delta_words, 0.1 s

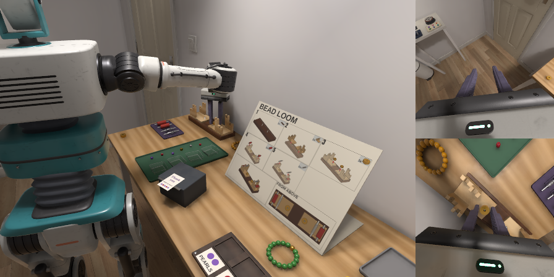R 27 534 1173, 0 100 0, -92 0 38, 35. L -829 272 1090, -2 71 70, 100 0 4, 46. Camera 586, -1 47 88, 100 2 0

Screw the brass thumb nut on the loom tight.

R ccw 4 L right 0 tipaway 0
